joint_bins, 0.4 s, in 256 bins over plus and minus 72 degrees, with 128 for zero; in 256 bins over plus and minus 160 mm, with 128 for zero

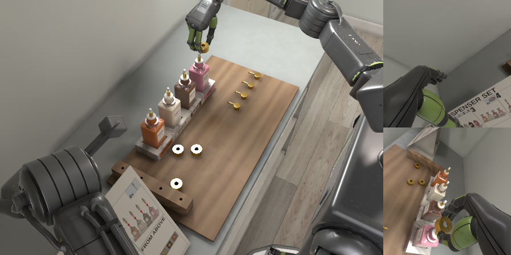R joints 95 45 -81 48 120 -90 -69, 578 -323 227, -1 1 -100, 24 97 1, 29, tips 15 26 124, 24 70 125, 6 70 125, -10 42 56, -22 41 51. L joints -12 126 35 94 113 -70 25, 468 354 411, 0 0 -100, -100 0 0, 96, tips 15 12 123, 21 -106 124, 4 -106 125, -13 -107 122, -28 -104 102. Torso joints 440. Base. Camera 158 455 920, 32 -54 -78, -86 -51 -1

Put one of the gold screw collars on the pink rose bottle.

129 114 128 103 127 118 112 37 128 128 128 128 128 128 128 128 128 128 128 128 128 128 128 128 128 128 128 128 128 128 255 128 128 128 128 128 128 128 128 128 128 128 128 128 128 128 128 128 128 128
